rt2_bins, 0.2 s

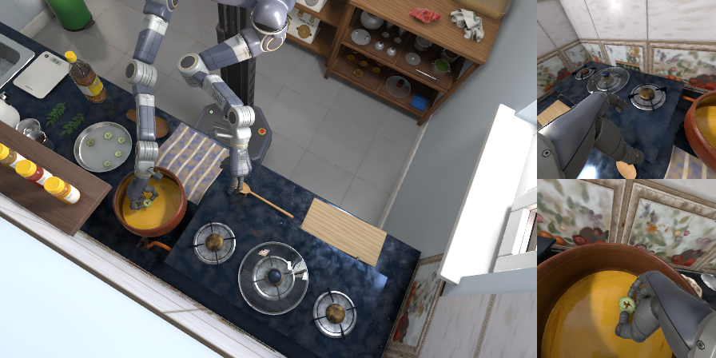R 750 -6 78, 17 33 -93, 89 -45 0, 18, tips 17 24 106, 17 69 107, 6 45 64, -10 42 58, -22 41 53. L 588 267 251, 29 -29 -91, -71 -71 0, 86, tips 15 4 124, 24 -97 125, 6 -97 126, -10 -40 66, -21 -39 59. Base. Camera 958 484 1386, -35 -7 -93, -37 93 7

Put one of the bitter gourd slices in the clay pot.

0 128 127 128 128 128 128 248 128 128 128 128 128 128 128 128 128 128 128 128 128 128 128 128 128 128 128 128 128 27 128 128 128 128 128 128 128 128 128 128 128 128 128 128 128 128 128 128
